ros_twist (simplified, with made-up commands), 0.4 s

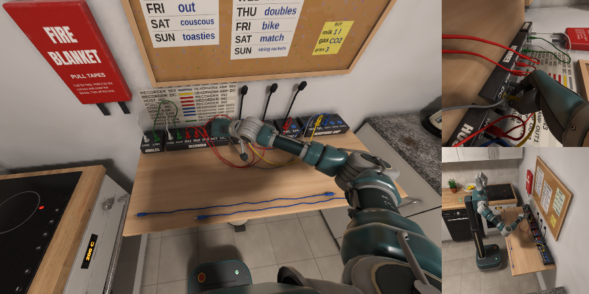R 646 -76 994, 75 -12 -65, 12 99 -4, 0, tips 15 35 125, 17 56 126, 7 44 65, -10 41 58, -22 41 52. Base. Head -7 52. Camera 129 -12 1528, 62 -7 -79, -12 -99 0

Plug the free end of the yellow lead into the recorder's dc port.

twist: {linear: {x: -0.001, y: -0.004, z: -0.001}, angular: {x: 0.05, y: -0.03, z: 0.00}}
gripper: {position: 0.000}
thumb: {thumb_x: 0.000, thumb_y: 0.000, thumb_z: 0.000}
index: {index_x: 0.000, index_y: 0.000, index_z: 0.000}
middle: {middle_x: 0.000, middle_y: 0.003, middle_z: -0.005}
ring: {ring_x: 0.000, ring_y: 0.002, ring_z: -0.002}
little: {little_x: -0.001, little_y: 0.003, little_z: -0.004}
cmd_vel: {linear: {x: 0.000, y: 0.000}, angular: {z: 0.000}}
head: {pan: 0.00, tilt: 0.00}
